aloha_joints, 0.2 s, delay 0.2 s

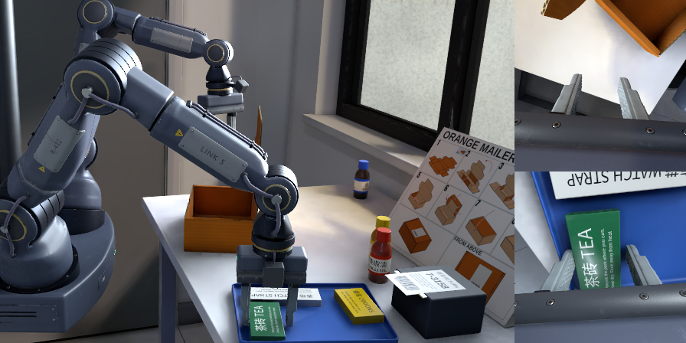R joints 14 31 -2 86 -21 59 -95, 496 -364 821, 0 1 -100, 100 -1 0, 62. L joints 12 8 18 98 -19 73 -48, 424 251 973, 8 -7 -99, -84 -54 -3, 44. Torso joints 399. Base. Camera 389 -1244 1328, 8 96 -28, 100 -7 5
[0.209, 0.137, 0.307, 1.704, -0.338, 1.267, -0.830, 0.40, 0.250, 0.542, -0.033, 1.507, -0.369, 1.026, -1.657, 0.57, 0.399, 0.000, 0.000, 0.000]

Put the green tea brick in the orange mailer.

[0.209, 0.137, 0.307, 1.704, -0.338, 1.267, -0.830, 0.40, 0.251, 0.547, -0.033, 1.508, -0.370, 1.021, -1.656, 0.48, 0.399, 0.000, 0.000, 0.000]
